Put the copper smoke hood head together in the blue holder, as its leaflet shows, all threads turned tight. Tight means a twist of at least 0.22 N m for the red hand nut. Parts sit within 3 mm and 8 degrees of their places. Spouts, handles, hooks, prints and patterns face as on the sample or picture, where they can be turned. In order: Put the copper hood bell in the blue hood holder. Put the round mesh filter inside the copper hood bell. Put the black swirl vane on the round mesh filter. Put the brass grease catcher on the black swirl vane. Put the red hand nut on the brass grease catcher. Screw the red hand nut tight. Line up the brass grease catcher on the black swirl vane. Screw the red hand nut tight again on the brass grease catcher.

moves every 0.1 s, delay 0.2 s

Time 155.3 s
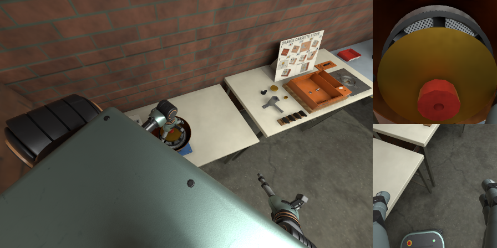C561 R589652258542570558577506437126t500425645i512574647m488574647e514611164 L477684334500600500442500418126t500592635i512410636m488410636e426625273

Lt500491506i500507505m500506505
Li500512508m500511508
Lt500492505i500510507
Lt500499500i500505503
Lt500497501i500500499m500501500
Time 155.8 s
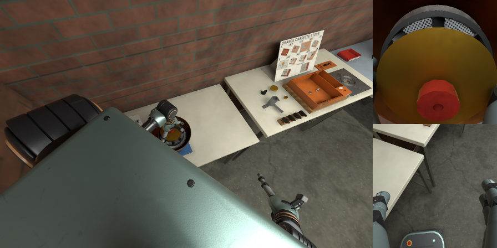C561 R589652258542570558577506437126t500425645i512574647m488574647e514611164 L477684334500600500442500418126t500586640i512417641m488416641e426625273

Lt500494503i500501500m500503501
Lt500493504i500502501m500504501
Lt500492504i500503502m500504502
Lt500491504i500504502m500505502
Lt500490505i500505502m500506503
Li500506502m500508503
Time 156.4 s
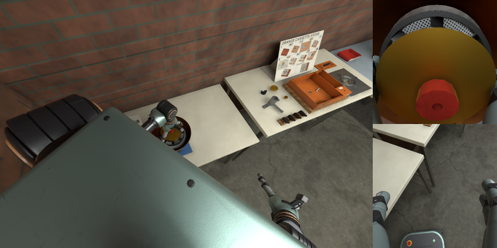C561 R589652259542570558577506437126t500425645i512574647m488574647e514611164 L477684334500600500442500418126t500583641i512420643m488420643e426625273

hold
Lt500490505i500505502m500507503
Lt500489505i500504502
L500500500
L500500500500499499500
L500499500
L500499500500497500500
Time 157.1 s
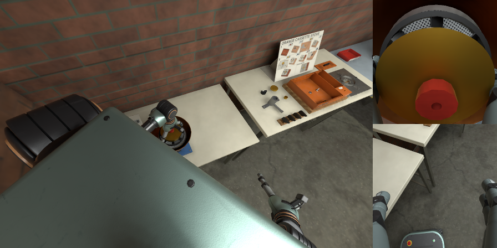C561 R589652259542570558577506437126t500425645i512574647m488574647e514611164 L477684334500600500442500418126t500583641i512421643m488421643e426625273

L500499500500493500500
L501499500500489500500
L501499499501487500500
L501499499501487500500t500491504i500506503m500508504
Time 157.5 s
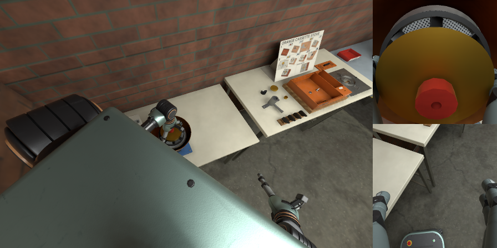C561 R589652258542570558577506437126t500425645i512574647m488574647e514611164 L477684334500600500449500414126t500582641i512421643m488421643e426625273

L501499499500488500500
L501499500500490500500
L500499500500493500500
L500499499501495500500t500493503i500504501m500507502
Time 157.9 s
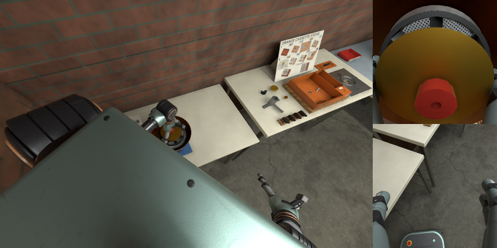C561 R589652258542570558577506437126t500425645i512574647m488574647e514611164 L477684334500600500465500406126t500582641i512421644m488420644e426625273

L500500499t500494503i500503501m500505502
Lt500495503
Lt500492504i500504502m500507503
Lt500491504i500505502
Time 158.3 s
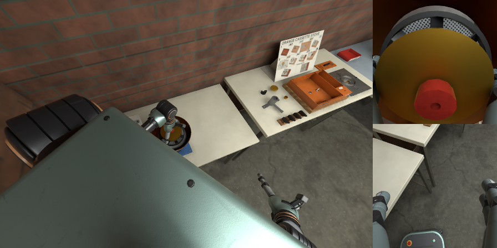C561 R589652258542570558577506437126t500425645i512574647m488574647e514611164 L477684334500600500471500404126t500583641i512421643m488421644e426625273

L500499500500501500500t500492503i500504501m500506502
L500500500500504500500t500493503
L500500500500507499500i500504502m500507503
L500499499500511499500t500491504i500505502m500508503
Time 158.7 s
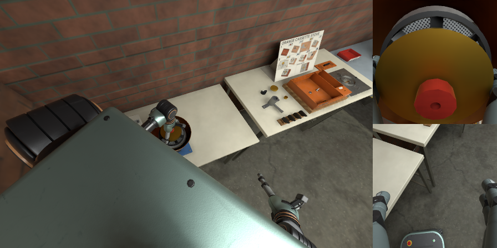C561 R589652258542570558577506437126t500425645i512574647m488574647e514611164 L477684334500600500470500405126t500583641i512421643m488421644e426625273

L500499499500513500500
L500499499501513500500t500490505i500506503m500509504
L500499500501512500500
L500499500500509500500
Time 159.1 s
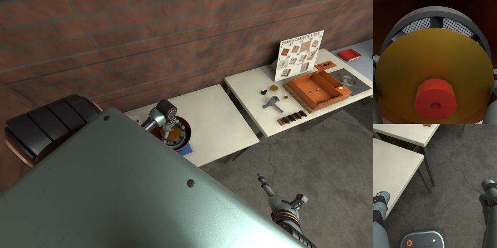C561 R589652258542570558577506437126t500425645i512574647m488574647e514611164 L477684334500600500455500411126t500583641i512422643m488421644e426625273

L500500499500506500500
L500499499t500492503i500504501m500507502
Lt500494503i500503501m500506502
L500498500t500495502m500505502
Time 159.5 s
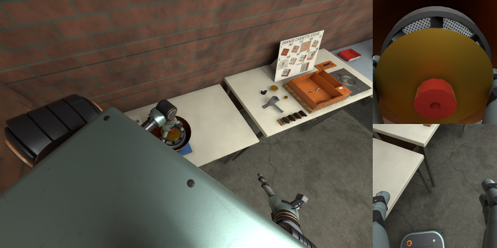C561 R589652258542570558577506437126t500425645i512574647m488574647e514611164 L477684334500600500444500417126t500583641i512421644m488421644e426625273

Lt500492503i500505502m500507503
Lt500490505i500506503m500509504
Li500507503
hold
Lt500492504i500505502m500508503
Lt500493503i500504502m500506503
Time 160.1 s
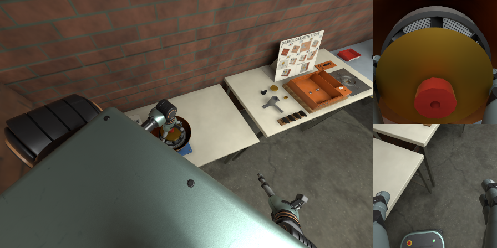C561 R589652258542570558577506437126t500425645i512574647m488574647e514611164 L477684334500600500445500417126t500583641i512422644m488421644e426625273

Lt500495502i500503501m500505502
L501498499500502500500t500496502i500502501m500504502
L501498499500505500500i500501500m500504501
L500498499501509500500
L500498499501513500500t500496501m500503501
L500499499500515500500t500495502i500503501m500505502
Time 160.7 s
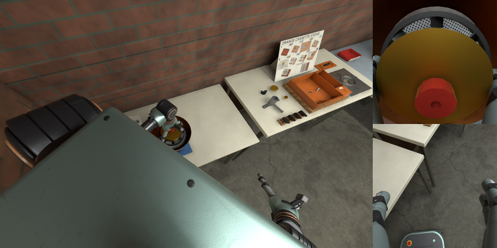C561 R589652258542570558577506437126t500425645i512574647m488574647e514611163 L477684334500600500440500420126t500583641i512421643m488421644e426625273

L500499499500513500500t500492503i500506502m500508503
L500499499500509500500t500490505i500507503m500510504
hold
hold
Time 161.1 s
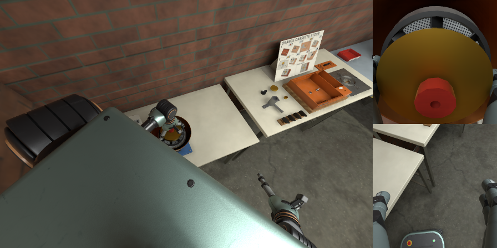C561 R589652258542570558577506437126t500425645i512574647m488574647e514611164 L477684334500600500426500433126t500583641i512422643m488421644e426625273

hold
L500499499500504500500
L500498499500508500500
L500498499500512500500t500492504m500508504
L500499499500514500500
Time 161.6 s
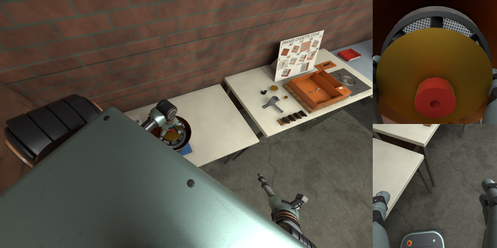C561 R589652258542570558577506437126t500425645i512574647m488574647e514611164 L477683334500600500423500436126t500583641i512422644m488422644e426625273

L500499499500513500500t500493503i500505502m500508503
L500499499500510500500t500494502i500503501m500506502
L500499500500506500500t500496502i500502501m500505502
Lt500496502m500504502
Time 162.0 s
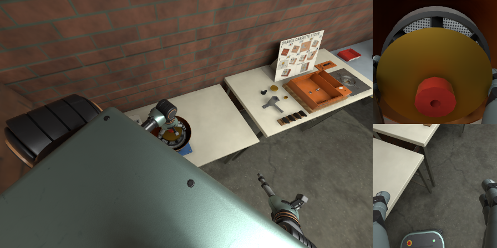C561 R589652258542570558577506437126t500425645i512574647m488574647e514611164 L477683334500600500413500452126t500583641i512422644m488421644e426625273

Lt500494503i500504502m500506503
hold
Lt500495502i500503501m500505502
L501500499t500496502i500501501
Lt500497502m500503501
L500500499500498500500
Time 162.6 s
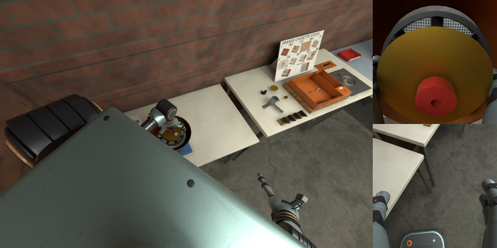C561 R589652258542570558577506437126t500425645i512574647m488574647e514611164 L477683334500600500410500456126t500583641i512422644m488421644e426625274

L500500499500496500500
L500501499500495500500t500497501i500501500m500502501
L500501500500495500500m500501500
L500500500500497500500i500500499
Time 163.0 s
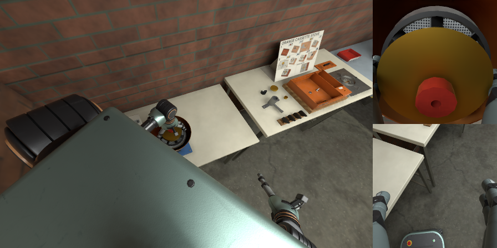C561 R589652258542570558577506437126t500425645i512574647m488574647e514611164 L477683334500600500411500454126t500584641i512421644m488421644e426625274

Lt500496502i500501500m500503501
Lt500493504i500504502m500506503
Lt500490505i500507504m500509504
Lt500492504i500506503m500507503
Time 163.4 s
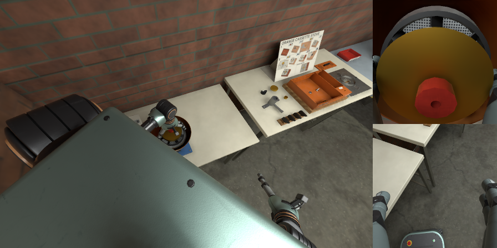C561 R589652258542570558577506437126t500425645i512574647m488574647e514611164 L477684334500600500414500450126t500583641i512421643m488421644e426625274

Lt500498501i500502501m500502501
Lt500502499i500499499m500499499
Lt500503498i500497498m500497498
L500500499t500504497i500496497m500496497
Lt500504496i500495496m500495496
Lt500506496i500493495m500493495
Lt500504497m500494496
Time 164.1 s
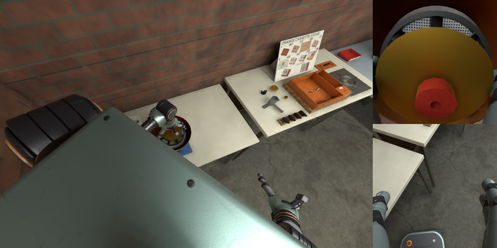C561 R589652258542570558577506437126t500425645i512574647m488574647e514611164 L477684334500600500414500450126t500586639i512418642m488418641e426625273

hold
Li500498499
hold
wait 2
L500496499
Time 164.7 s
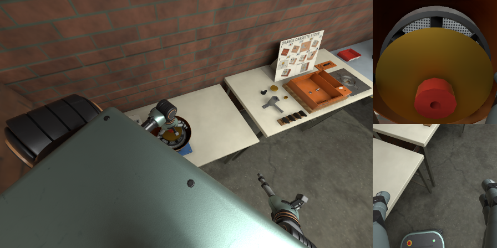C561 R589652258542570558577506437126t500425645i512574647m488574647e514611164 L477684334500600500414500450126t500591635i512411637m488411637e426625273

L500491499
L500484500
L500478500
L500474500
L500476499
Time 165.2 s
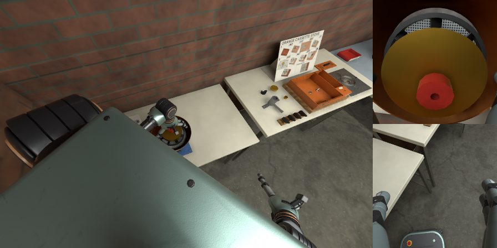C561 R589652258542570558577506437126t500425645i512574647m488574647e514611164 L477680334500600500414500450126t500591635i512411637m488411637e424624274

L500482499
L500488499
hold
hold
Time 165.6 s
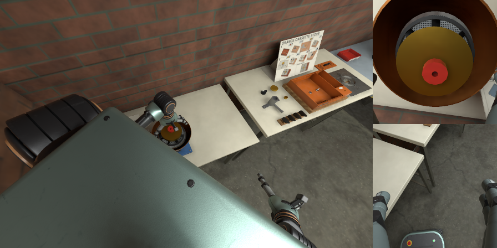C561 R589652258542570558577506437126t500425645i512574647m488574647e514611164 L477671334500600500414500450126t500591635i512411637m488411637e422623278

hold
L501499500500499500500t500491506i500509506m500508506
L501499500500497500500t500488508i500512508m500511508
L500499499500495500500t500488508i500512508m500512508
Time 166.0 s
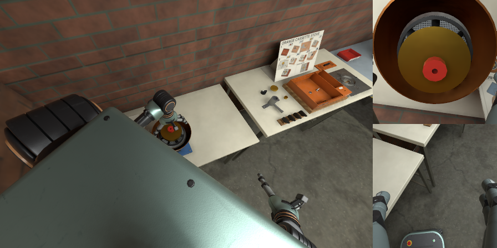C561 R589652258542570558577506437126t500425645i512574647m488574647e514611164 L477669334500600500414500450126t500590636i512411637m488411637e421623279

L500499499500494500500t500489505i500512505m500514505
L500499499500492500500t500490503i500513503m500514503
L500500499500489500500t500492501i500511501m500511501
L500500499500488500500i500512500m500512500
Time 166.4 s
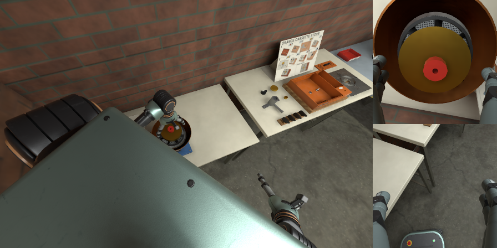C561 R589652258542570558577506437126t500425645i512574647m488574647e514611164 L477669334500600500418500443126t500575645i512427646m488427646e421623279

L500499499500487500500t500497500i500511500m500511500
L500499499500486500500t500492500i500511500m500511500
L500499499500485500500t500490500i500512500m500512500
L500499499500486500500t500490500i500512500m500512500
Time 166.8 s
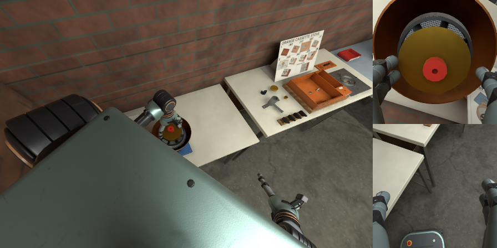C561 R589652258542570558577506437126t500425645i512574647m488574647e514611164 L477669334500600500430500429109t500568646i512442647m488442647e421623279

L500499499500487500500t500491500i500512500m500512500
L500500499500488500500t500491500i500512500m500512500
L500500499500489500500t500491500i500512500m500512500
L500499499500490500500t500490500i500512500m500512500
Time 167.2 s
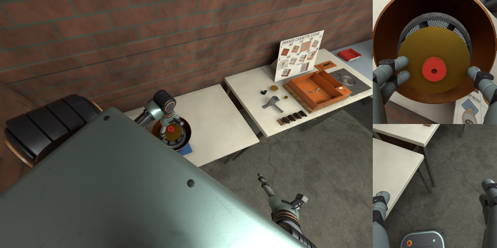C561 R589652258542570558577506437126t500425645i512574647m488574647e514611164 L477669334501600500446500416081t500555646i512456647m488457647e421623279

L501499499500492500500t500490500i500506500m500505500
L501500499500495500500t500490500i500505500m500505500
L500502499500497500500t500490500i500504500m500504500
L500503499t500488500
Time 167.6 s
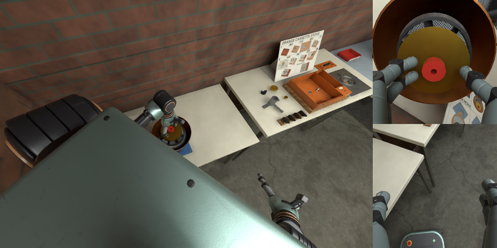C561 R589652258542570558577506437126t500425645i512574647m488574647e514611164 L477669333501600500458500409058t500543646i512468647m488468647e421623278

L500503499t500498499i500503499m500503499
L500502500t500491498i500509498m500508498
L500502500t500498500i500501500m500501500
L500502500t500491499i500505499m500505499
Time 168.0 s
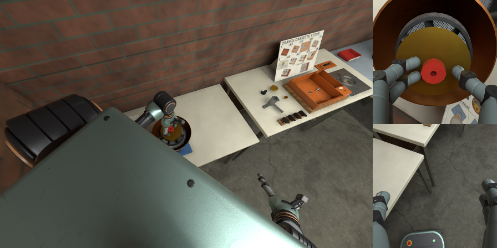C561 R589652258542570558577506437126t500425645i512574647m488574647e514611164 L477671333501600500460500408044t500534645i512472646m488472646e422623278

L500502499t500499501i500496501m500497501
L500501499
hold
Lm500498500
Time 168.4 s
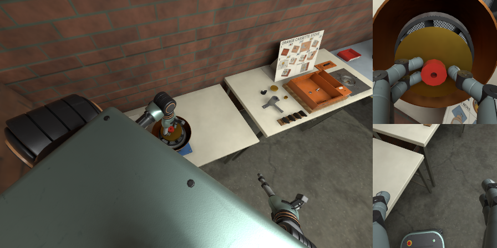C561 R589652258542570558577506437126t500425645i512574647m488574647e514611164 L477672333501600500460500408036t500528645i512474646m488475646e422623277

Lm500498500
Lt500496500i500504500m500504500
Lt500495500i500505500
Lt500495500i500505500
Lt500495500i500505500m500505500
Lt500495500i500505500m500500501
